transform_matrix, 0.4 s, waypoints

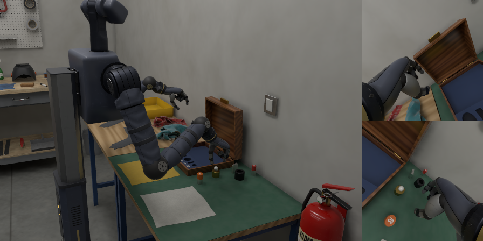R 520 -204 940, 0 0 -100, 100 -4 0, 32, tips 15 14 125, 15 79 126, 6 43 74, -10 40 66, -21 39 60. L 551 206 1100, 42 -11 -90, -89 15 -43, 26, tips 15 -19 124, 15 -75 125, 6 -44 74, -10 -40 66, -21 -39 60. Camera -332 -1385 1607, 46 83 -31, 88 -48 1
right matrix: 0.044 0.999 -0.003 0.520 0.999 -0.044 -0.003 -0.204 -0.003 -0.003 -1.000 0.940; gripper: 0.032; thumb: 0.015 0.014 0.125; index: 0.015 0.079 0.126; middle: 0.006 0.043 0.074; ring: -0.010 0.040 0.066; little: -0.021 0.039 0.060
left matrix: -0.186 -0.890 0.415 0.551 -0.982 0.153 -0.112 0.206 0.036 -0.429 -0.903 1.100; gripper: 0.026; thumb: 0.015 -0.019 0.124; index: 0.015 -0.075 0.125; middle: 0.006 -0.044 0.074; ring: -0.010 -0.040 0.066; little: -0.021 -0.039 0.060

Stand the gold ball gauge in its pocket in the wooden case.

right matrix: 0.064 0.998 -0.003 0.554 0.998 -0.064 -0.002 -0.141 -0.002 -0.003 -1.000 0.908; gripper: 0.033; index: 0.015 0.080 0.126; middle: 0.006 0.043 0.075; ring: -0.010 0.039 0.067
left matrix: -0.109 -0.962 0.251 0.493 -0.994 0.098 -0.057 0.286 0.030 -0.255 -0.966 1.061; gripper: 0.025; thumb: 0.015 -0.020 0.124; index: 0.016 -0.077 0.125
